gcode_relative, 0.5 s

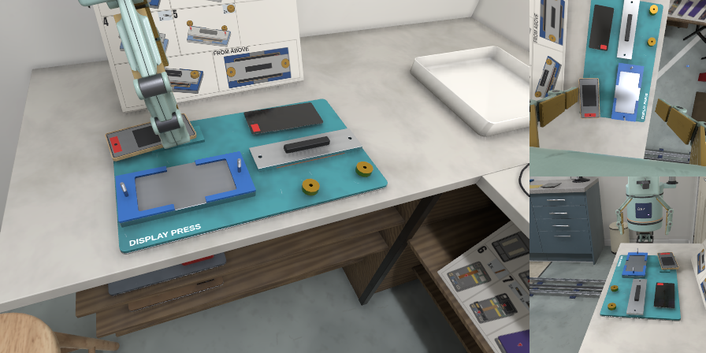R 982 64 163, 14 0 -99, 0 -100 0, 176. Base. Camera 971 -363 461, 25 62 -74, 95 -32 5

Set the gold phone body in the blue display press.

G91 G1 X-13.3 Y37.6 Z-23.4 A0.0 B2.6 C3.3 S109.0
